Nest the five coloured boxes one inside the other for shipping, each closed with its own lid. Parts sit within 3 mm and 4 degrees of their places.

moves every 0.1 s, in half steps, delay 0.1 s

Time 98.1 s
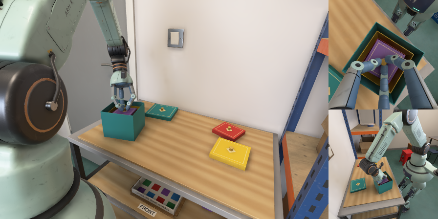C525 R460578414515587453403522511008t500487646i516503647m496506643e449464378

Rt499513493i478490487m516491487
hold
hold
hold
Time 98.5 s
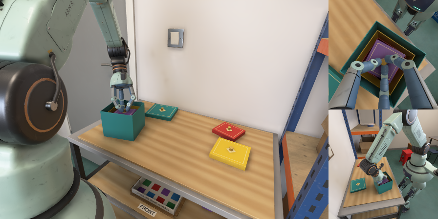C525 R460579414515587453403522511008t500487646i517502647m496506643e449465379

R501500502497504499500
R500502504496508497500
R500506504496508497500
R499510503
R501512502t499512494i477492487m515490488
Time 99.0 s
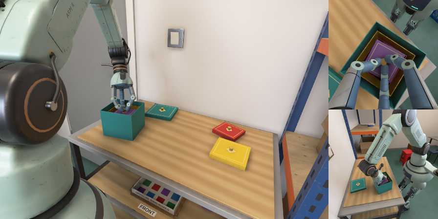C525 R460579414514586451404523514008t500487646i517502647m496506643e449467380

R502508499
R504504498
R503502496
R504502496
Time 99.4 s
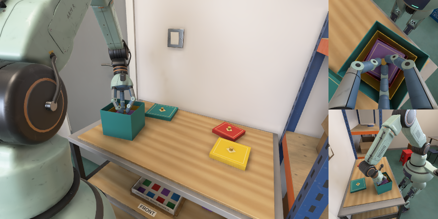C525 R460580414514586451404523514008t500487646i517502647m496506643e450467380

R504504496504502503500
R504504494510502506500
R504506494511500508500
R504508494511500508500
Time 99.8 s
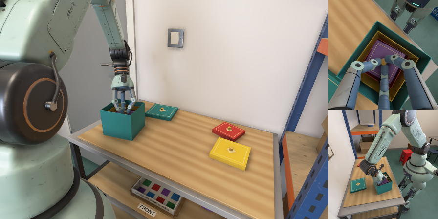C525 R461581413511589455403520516008t500487646i517502647m496506643e451464378

R503510496507500505500
R499500503496500497500
hold
hold
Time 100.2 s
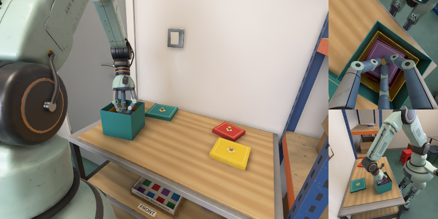C525 R461581413510590457403518517008t500487646i517503647m496506642e451464378

hold
hold
hold
R500486500
